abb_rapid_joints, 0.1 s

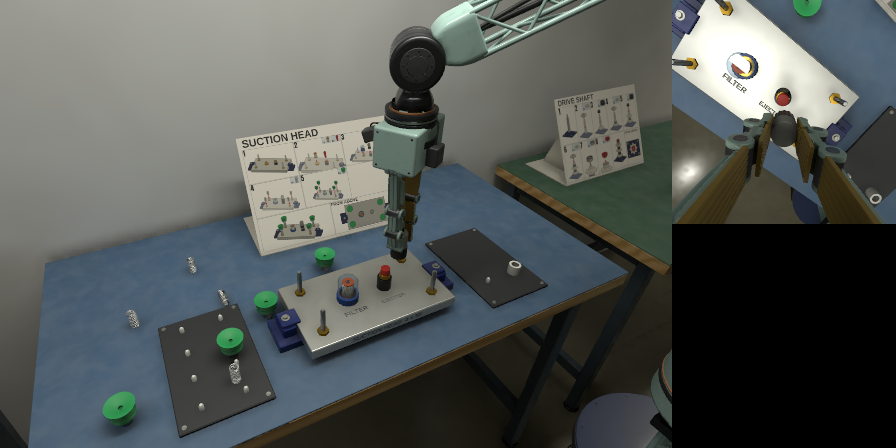R joints 34 33 85 0 62 -153, 711 -462 195, -1 2 -100, -88 -47 0, 30. Torso joints 24. Base. Camera 1161 93 707, -39 -72 -57, -88 47 1
MoveAbsJ [34.3,33.4,85.3,0.5,62.3,-152.6], vmax, fine, tool0;
g_MoveTo 30.2;
Set_torso [23.8];
Set_base [0.0,0.0,0.0];

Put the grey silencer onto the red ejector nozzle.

MoveAbsJ [34.6,35.5,84.3,0.3,60.1,-155.8], vmax, fine, tool0;
g_MoveTo 21.0;
Set_base [0.1,0.0,0.0];
